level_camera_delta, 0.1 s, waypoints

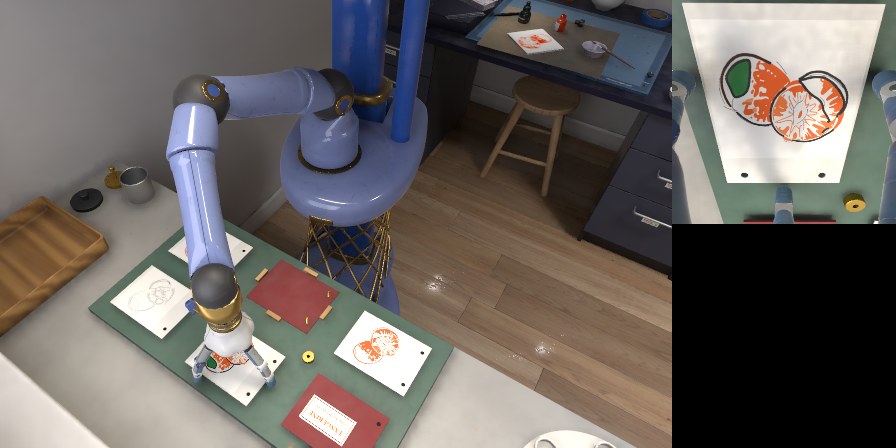R -189 912 454, 1 100 0, 89 0 45, 142, tips 0 -82 147, 71 41 147, -71 41 147. Base. Camera 949, 0 75 66, 100 0 0

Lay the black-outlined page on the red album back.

R500506500500500500500t500500500i500500500m500500500 B500501500
